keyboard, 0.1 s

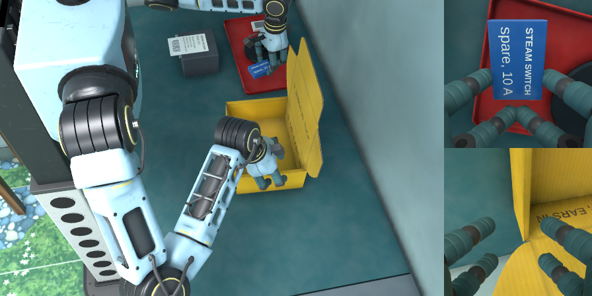R 111 875 537, 40 89 23, -8 -21 97, 37, tips 19 -26 131, 19 26 131, -19 26 131, -19 -26 131. L 134 949 939, 0 100 0, -43 0 90, 37, tips 19 26 131, 19 -27 131, -19 -6 130, -19 5 130. Base. Camera 1022, -1 83 56, 100 1 0

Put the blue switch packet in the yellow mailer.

R> d1 r2 s1 i1 e1 j2 L> a3 r4 s2 e4 x14
